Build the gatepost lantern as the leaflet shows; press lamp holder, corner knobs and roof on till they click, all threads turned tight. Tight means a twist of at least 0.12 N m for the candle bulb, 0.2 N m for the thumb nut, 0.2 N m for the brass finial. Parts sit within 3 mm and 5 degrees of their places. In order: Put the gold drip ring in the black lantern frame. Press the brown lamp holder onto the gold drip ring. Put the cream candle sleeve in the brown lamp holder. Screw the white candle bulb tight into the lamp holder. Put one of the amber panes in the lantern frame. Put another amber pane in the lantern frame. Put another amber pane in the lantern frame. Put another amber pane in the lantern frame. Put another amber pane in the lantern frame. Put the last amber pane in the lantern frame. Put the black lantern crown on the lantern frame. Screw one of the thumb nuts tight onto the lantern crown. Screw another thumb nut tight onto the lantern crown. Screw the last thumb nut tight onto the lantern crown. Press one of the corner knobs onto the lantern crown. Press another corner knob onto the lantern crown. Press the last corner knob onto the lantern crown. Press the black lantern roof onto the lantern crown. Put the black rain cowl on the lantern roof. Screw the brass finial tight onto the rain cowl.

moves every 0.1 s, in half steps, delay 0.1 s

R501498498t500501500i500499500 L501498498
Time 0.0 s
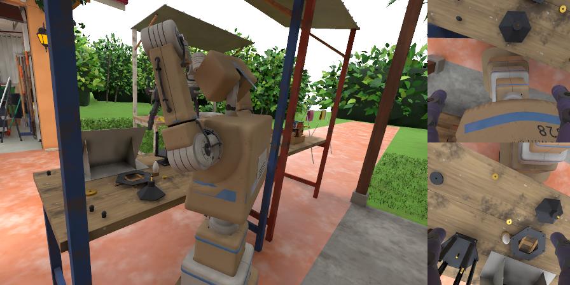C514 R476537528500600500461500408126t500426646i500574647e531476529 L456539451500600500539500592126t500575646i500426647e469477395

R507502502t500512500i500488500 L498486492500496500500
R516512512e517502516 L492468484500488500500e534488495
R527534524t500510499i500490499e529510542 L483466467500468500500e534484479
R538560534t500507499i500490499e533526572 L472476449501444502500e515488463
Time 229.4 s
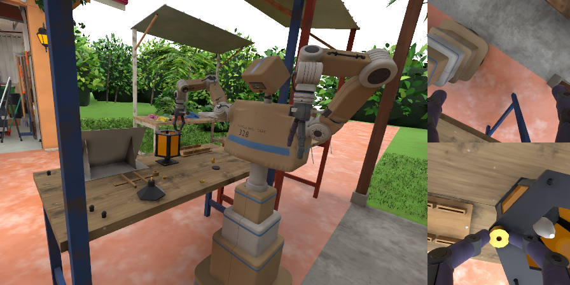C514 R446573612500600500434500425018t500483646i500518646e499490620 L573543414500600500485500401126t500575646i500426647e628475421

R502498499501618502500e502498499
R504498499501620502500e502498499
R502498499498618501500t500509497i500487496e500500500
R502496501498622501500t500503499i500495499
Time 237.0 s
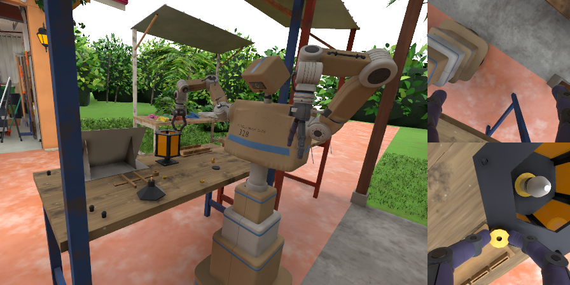C514 R446574612500600500400500500017t500484645i500517646e499490620 L573543414500600500485500401126t500575646i500426647e628475421

R502496499500556500500
R502496499500552500500
R502496499500532500500
R502496499500490500500
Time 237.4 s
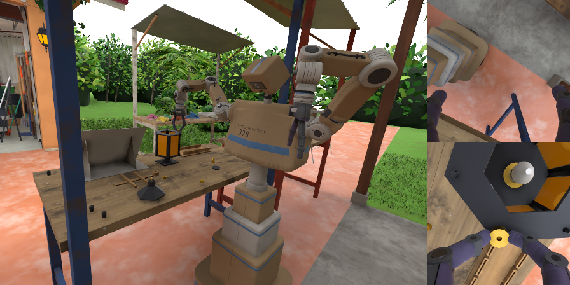C514 R446574611500600500407500537017t500483645i500517646e498492621 L574543414500600500485500401126t500575646i500426647e628475421

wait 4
Rt500518492i500474488
Rt500505498i500492497
Rt500499500i500501500
R504498501t500497500i500503500
Rt500497500i500504500
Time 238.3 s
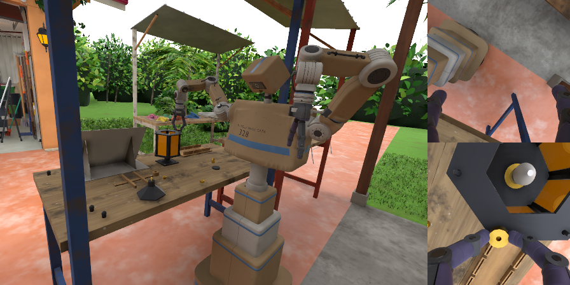C514 R446574611500600500405500530020t500481646i500518646e498492621 L573543414500600500485500401126t500575646i500426647e628475421

hold
Rt500498500
Rt500498500i500502500
R504492499t500498500
R504474499e505478486
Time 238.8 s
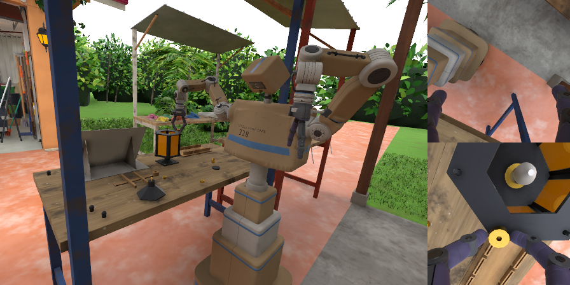C514 R446574612500600500405500530028t500477646i500522646e498492621 L573543414500600500485500401126t500575646i500426647e628475421

R504456499t500497500i500503500e508462473
R502442493500492500500e508458469
R500438485500484500500
R498450478500476500500
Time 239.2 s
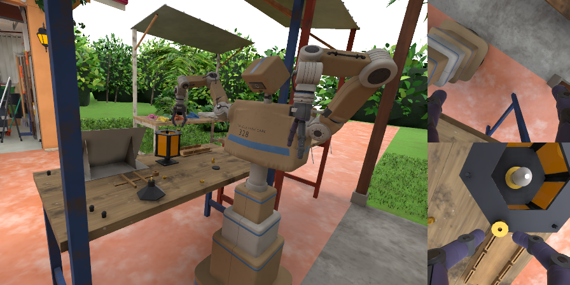C514 R446564610500600500403500526034t500474646i500525646e500485617 L574543414500600500485500401126t500575646i500426647e628475421

R497470472500472500500
R497482474500474500500
R499490482498480501500
R502496491
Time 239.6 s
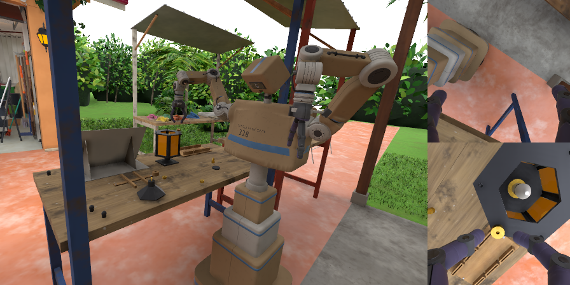C514 R445559605500600501400500508035t500474646i500525646e500481612 L573543414500600500485500401126t500575646i500426647e628475421

hold
R502498499500500500500
R502496499
hold
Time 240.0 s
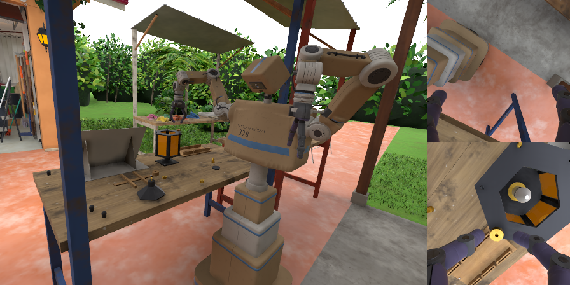C514 R445559604500600500400500505035t500474646i500525646e499480612 L574543414500600500485500401126t500575646i500426647e628475421

B499500502
B496500512
B490501528
B483502545
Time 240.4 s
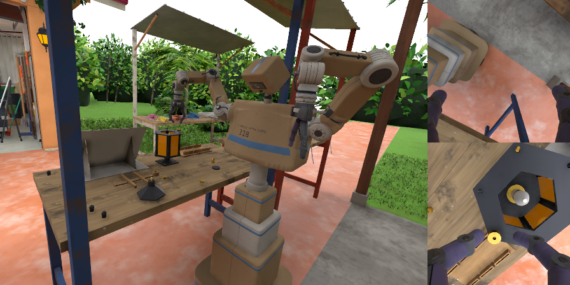C514 R444559602500600500400500503035t500474646i500525646e499480611 L577543415500600500488500401126t500575646i500426647e630475422

B479502556
R507496502 B478501560
B479501556
B483501547
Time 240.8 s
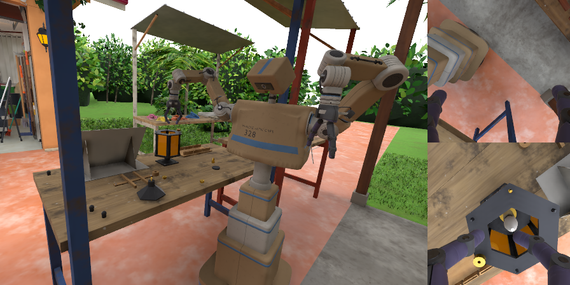C514 R439558586500600500401500486035t500474646i500525646e492480604 L601543423499600500504500400126t500575646i500426647e651475437

B489501531
hold
hold
hold
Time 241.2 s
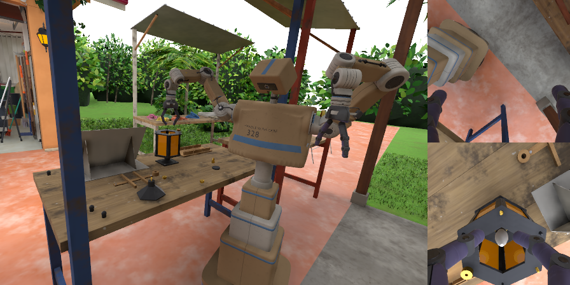C514 R437558578500600500402500479035t500474646i500525646e487480599 L611543428500600500512500401126t500575646i500426647e662475448

hold
hold
hold
hold
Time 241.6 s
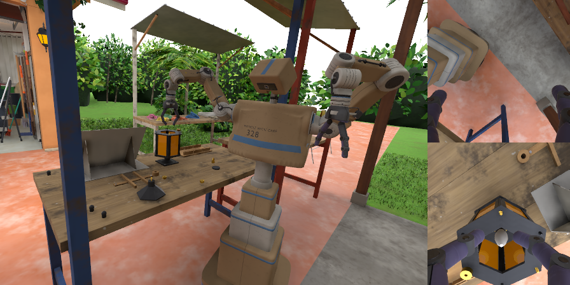C514 R437559578500600500402500479035t500474646i500525646e488480599 L611543428500600500512500401126t500575646i500426647e662475448

hold
R504500483500482500500
R506502466500460500500
R508510450500438500500
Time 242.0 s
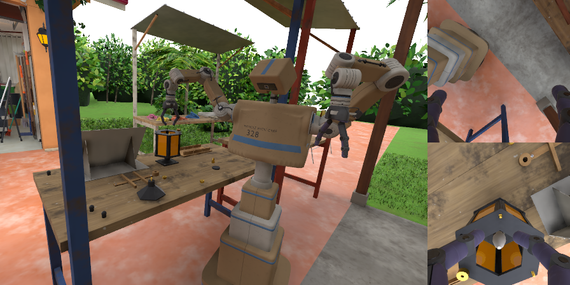C514 R437559575500600500405500470035t500474646i500525646e487480598 L611543428500600500512500401126t500575646i500426647e661475448

R509518440500422500500
R510526433500412500500e469510483
R508530434498410501500e463518485
R508532436498412501500e464514480
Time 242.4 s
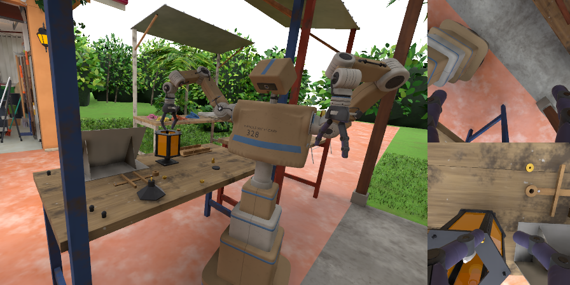C514 R439564562500600501438501422035t500474646i500525646e483481595 L611543427500600500512500401126t500575646i500426647e661475448

R509534438498410501500
R509536438500408500500
R509538440500410500500
R508542444498412501500
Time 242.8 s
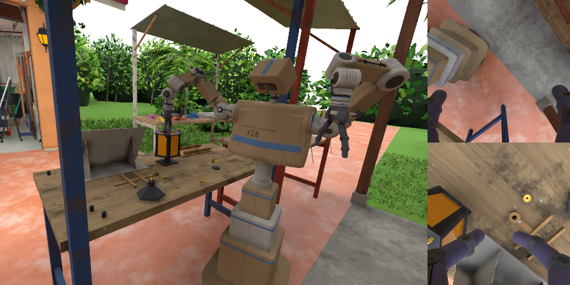C514 R440572548500600501500501400035t500474646i500525646e475483589 L611543428500600500512500401126t500575646i500426647e662475448

R507548447498410499500
R506552451498410501500
R507556457498410501500
R507558463498410501500e471518454
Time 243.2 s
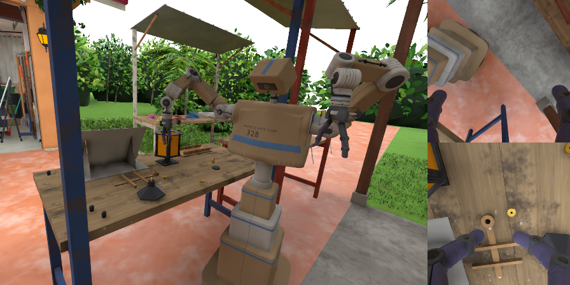C514 R441584537500600501563501422035t500474646i500525646e467486580 L611543428500600500512500401126t500575646i500426647e662475448

R506562466498410501500
R503564472498410501500
R503564479498412501500
R504564484499420502500
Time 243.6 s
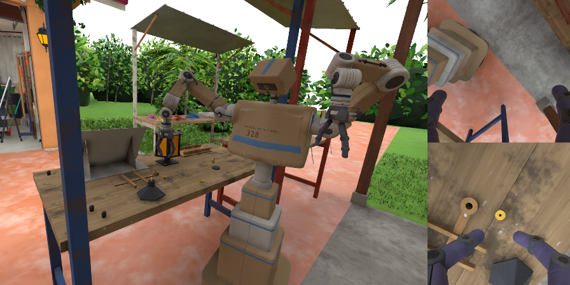C514 R442600529501600501599499487035t500474646i500525646e459493567 L611543428500600500512500401126t500575646i500426647e662475448

R503564489499432502500
R502562493498450501500
R503554497498468501500
R502540499499484502500
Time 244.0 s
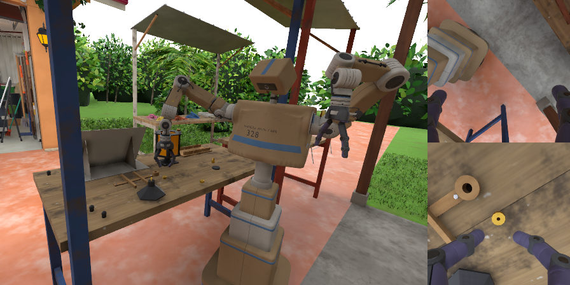C514 R442613527501600501597499524035t500474646i500525646e456499561 L611543428500600500512500401126t500575646i500426647e662475448

R502528499
R502514501
hold
hold
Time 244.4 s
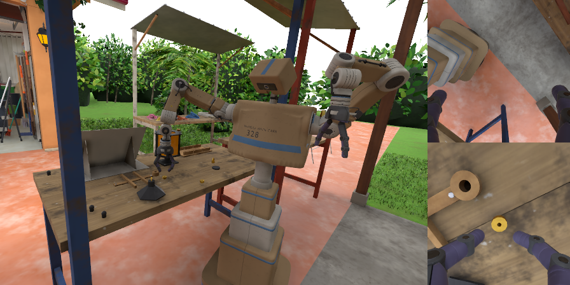C514 R442618527500600500596500528035t500474646i500525646e453503559 L611543428500600500512500401126t500575646i500426647e662475448

hold
hold
R502512501
R502528501
R502534501
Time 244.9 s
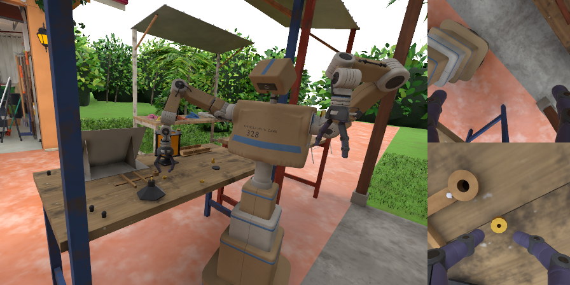C514 R442621527500600500596500528035t500474646i500525646e453504559 L611543428500600500512500401126t500575646i500426647e662475448

R502534501499500498500
R502526501
R503518503
hold
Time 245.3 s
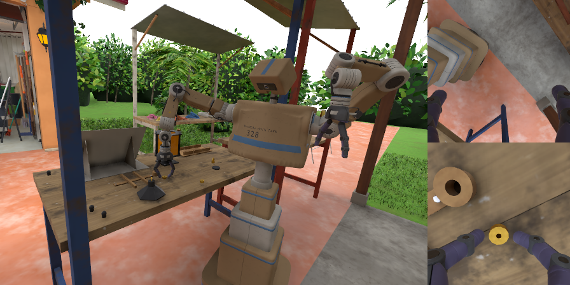C514 R442628527501600500596499528035t500474646i500525646e451510556 L610543428500600500512500401126t500575646i500426647e662475448

hold
hold
R502498501t500504500i500496500
hold
Rt500504500
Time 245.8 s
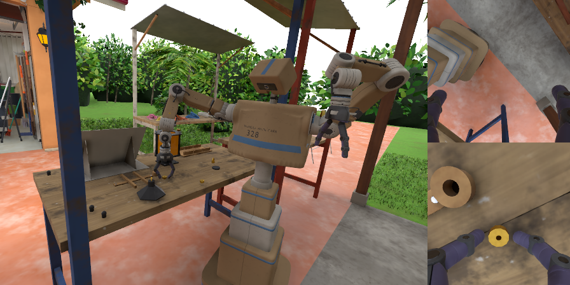C514 R442629527501600500596499528033t500475646i500525646e451511556 L611543428500600500512500401126t500575646i500426647e662475448

Rt500504500i500496500
Rt500504500
Rt500504500i500496500
Rt500504500i500496500
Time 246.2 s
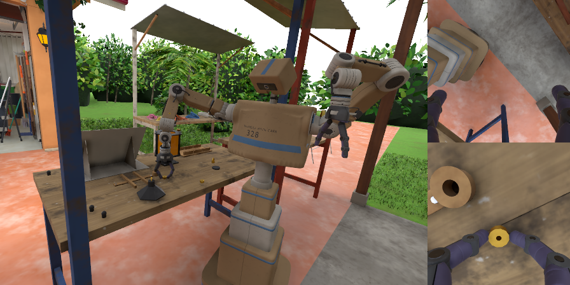C514 R442629527501600500596499528023t500481646i500520646e451511556 L611543428500600500512500401126t500575646i500426647e662475448

Rt500501500i500498500
Rt500506498i500491497
Rt500511496i500484494
R502496501t500513495i500482493
R502492499t500513495i500481493
R502478499t500513495
R502456501
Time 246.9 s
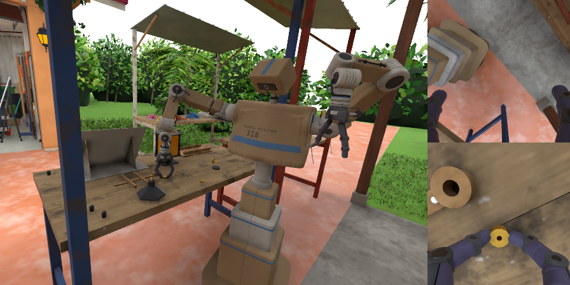C514 R442628527501600500596499528018t500483646i500518646e451510556 L611543428500600500512500401126t500575646i500426647e662475448

R502428499501494502500e518448514
R504400501500484500500e531428515
R502380501500472500500e541416522
R501376504502458499500
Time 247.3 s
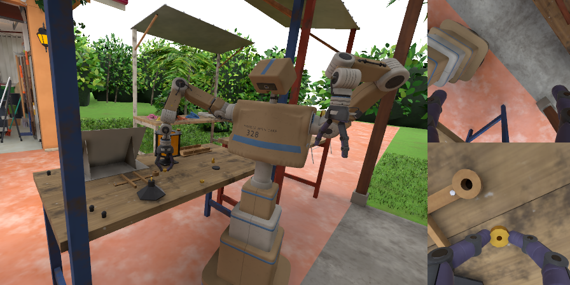C514 R442614527500600500594500533018t500483646i500518646e455500560 L610543428500600500512500401126t500575646i500426647e662475448

R499378511502450499500e549432531
R496386517502450499500e545450540
R491392529502450499500e537468548
R486398543502450499500e532480552
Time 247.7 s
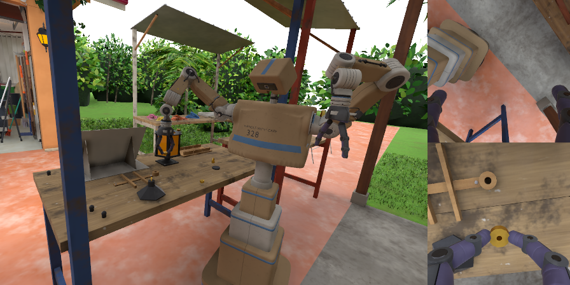C514 R442589529500600500578500562018t500483646i500518646e465485569 L611543428500600500512500401126t500575646i500426647e662475448

R483414554502452499500e527488547
R479428563502454499500e525490539
R474440573502456499500e519496534
R472450582502456499500e522494527
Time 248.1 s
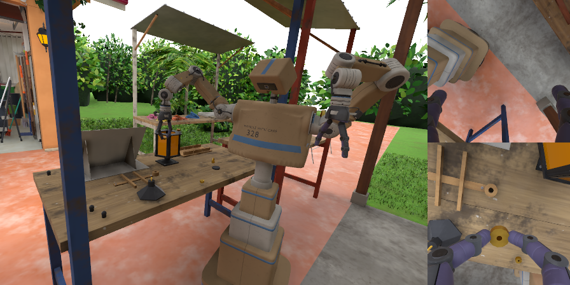C514 R437569542500600500548501587018t500483646i500518646e473482583 L611543428500600500512500401126t500575646i500426647e662475448

R468462593502452499500
R464468607502448501500
R461470611502446501500e513494509
R459472614502444501500e504498501
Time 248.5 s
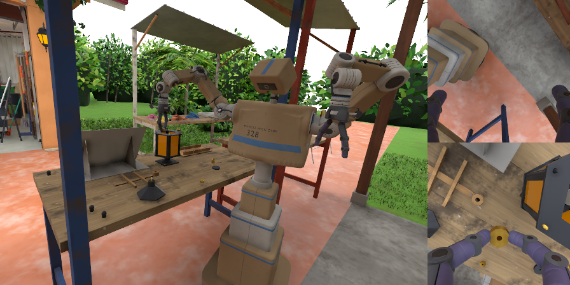C514 R430563559500600499519501598018t500483646i500518646e477480587 L611543428500600500512500401126t500575646i500426647e662475448

R459476614502444501500e499494488
R460476616504444501500
R464480609504452501500
R465490598502462501500
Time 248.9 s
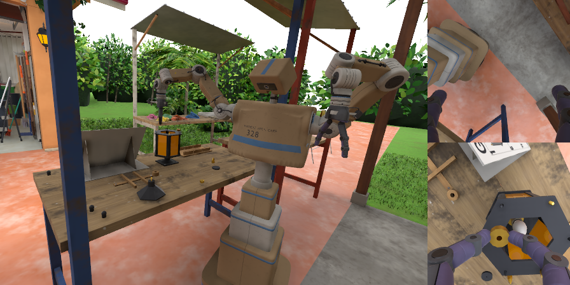C514 R420558583501600500478501597018t500483646i500518646e477479586 L611543428500600500512500401126t500575646i500426647e662475448

R472508582502472501500e475518490
R480526559502484501500e481516499
R489530536502492501500e489514505
R496530517e494512508
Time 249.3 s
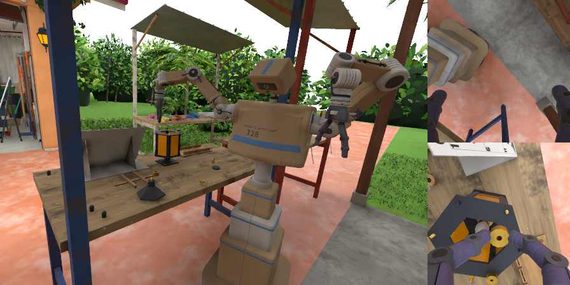C514 R414560601501600500458500591018t500483646i500518646e472483584 L610543428500600500512500401126t500575646i500426647e662475448

R501520504e500506506
R504508499501500502500
hold
hold
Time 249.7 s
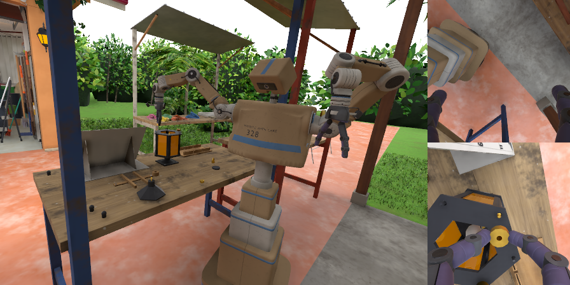C514 R413565603500600501456499590018t500483646i500518646e471484585 L611543428500600500512500401126t500575646i500426647e662475448

R493506498
R483516492
R485524491
R493528496
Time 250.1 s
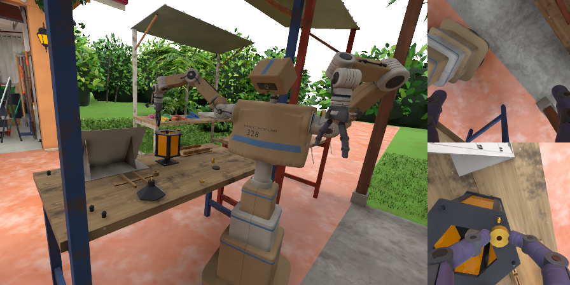C514 R411567602500600501456499590018t500483646i500518646e470486584 L611543428500600500512500401126t500575646i500426647e662475448

R500522500e496508501
R502514501e499502498
R504506501
hold
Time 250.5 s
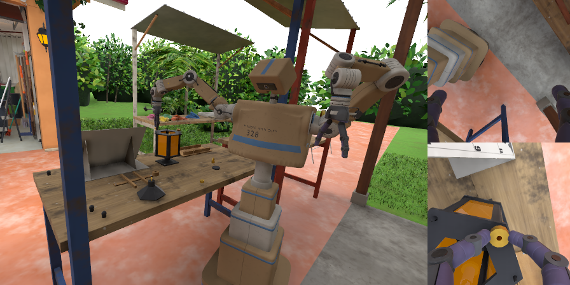C514 R410572601500600501456499590018t500483646i500518646e468488584 L611543428500600500512500401126t500575646i500426647e662475448

hold
R502498501499550502500
R502498501499598502500
R502498501500616500500
